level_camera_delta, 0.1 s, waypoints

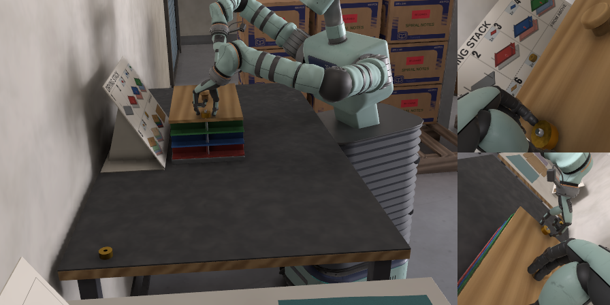R -36 398 1669, 0 100 -1, -15 -1 -99, 45, tips 13 11 105, 17 68 105, 3 68 105. L -84 465 1408, 0 100 1, 96 0 -29, 23, tips 13 -15 105, 12 -64 105, 6 -36 62. Base. Camera 1444, -1 39 92, 100 3 0

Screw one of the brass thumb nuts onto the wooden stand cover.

R500500500500499500501t500499500i500500500m500500500 L500501500499499501493t500494500i501504501m500500500 B501501500
